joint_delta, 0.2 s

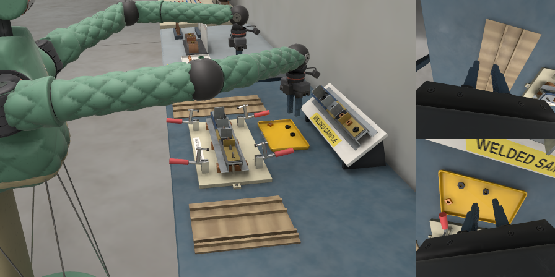R joints 96 3 -103 51 -78 84 20, 989 106 102, -1 0 -100, 45 -89 0, 29. L joints 108 59 -109 81 99 -87 21, 864 549 171, 0 -1 -100, 0 -100 1, 26. Torso joints 622. Base. Camera 519 -1413 748, 9 90 -43, 99 -11 -4

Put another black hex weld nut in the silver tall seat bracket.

R485500492503491480544500 B500500500
